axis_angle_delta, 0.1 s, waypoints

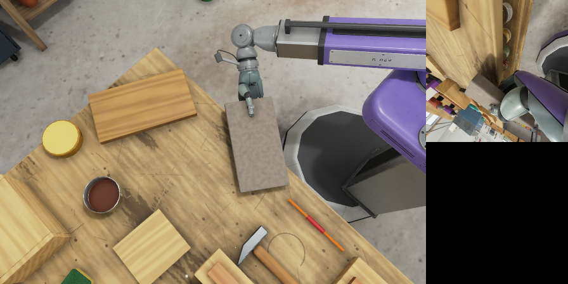R 356 429 59, -78 58 25, -20 16 -97, 16, tips 15 36 122, 23 67 123, 4 67 121, -12 68 120, -27 76 107. Camera 186 768 999, 19 -21 -96, -71 -70 1

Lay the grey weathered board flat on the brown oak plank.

position: 3.9 1.3 1.7; rotation: 0.10 -0.06 -0.99 19.9; gripper: 0.1; thumb: 0.3 3.1 -1.6; index: -0.1 -1.6 -0.4; middle: 0.0 -1.4 -0.6; ring: 0.0 0.0 0.0; little: 0.0 0.1 0.0
